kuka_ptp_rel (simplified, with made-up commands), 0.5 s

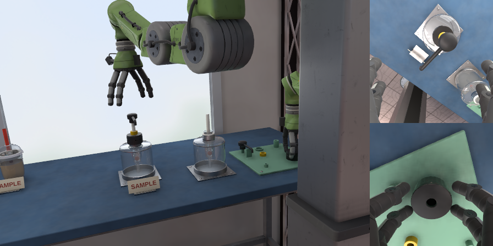R joints 8 -16 48 59 144 110 -23, 456 -249 27, 0 0 -100, -94 35 0, 55, tips 19 -35 147, 18 35 147, -18 35 147, -18 -35 147. L joints 15 -3 85 33 116 153 -130, 520 318 286, 0 0 -100, 65 -76 0, 126, tips 18 74 147, 18 -74 147, -18 -74 147, -18 74 147. Torso joints 840. Base. Camera -458 411 424, 94 -25 -24, -28 -96 -7

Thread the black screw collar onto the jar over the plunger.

R: GRIP(39.9)
R: SET_thumb({thumb_x 0.0, thumb_y 8.9, thumb_z 0.0})
R: SET_index({index_x 0.0, index_y -8.0, index_z 0.1})
R: SET_middle({middle_x 0.0, middle_y -6.9, middle_z -0.1})
R: SET_ring({ring_x 0.0, ring_y 7.7, ring_z -0.1})
